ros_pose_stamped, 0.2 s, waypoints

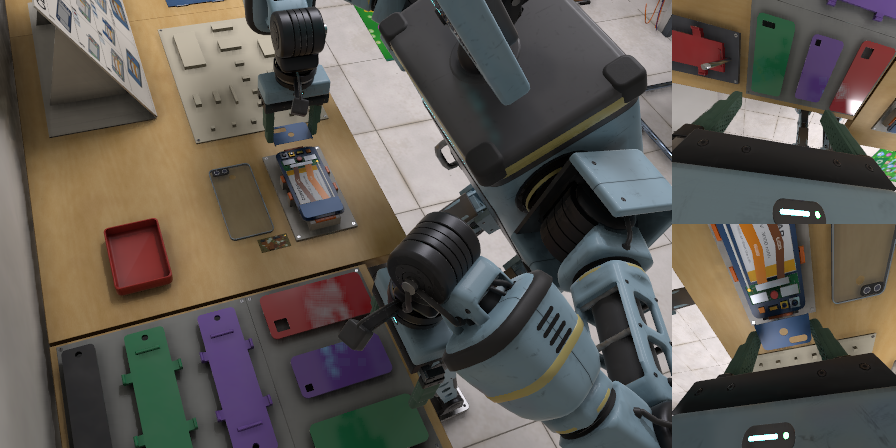R 360 -170 58, 0 -1 -100, 100 0 0, 70. L 391 326 152, 0 0 -100, 0 -100 0, 110. Base. Camera 654 612 867, -29 -55 -79, -93 35 9
right_pose: {position: {x: 0.3596, y: -0.1700, z: 0.0578}, orientation: {x: 0.708, y: 0.706, z: -0.003, w: 0.005}}
right_gripper: {position: 0.0696}
left_pose: {position: {x: 0.3912, y: 0.3265, z: 0.1519}, orientation: {x: -1.000, y: 0.000, z: 0.001, w: 0.000}}
left_gripper: {position: 0.1100}
base: {forward: 0.0000, left: 0.0000, turn_left: 0.000}

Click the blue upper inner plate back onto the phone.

right_pose: {position: {x: 0.3599, y: -0.1372, z: 0.0627}, orientation: {x: 0.709, y: 0.706, z: 0.001, w: 0.002}}
right_gripper: {position: 0.0632}
left_pose: {position: {x: 0.3915, y: 0.3268, z: 0.1521}, orientation: {x: -1.000, y: 0.000, z: 0.000, w: 0.000}}
base: {forward: -0.0006, left: 0.0001, turn_left: 0.000}
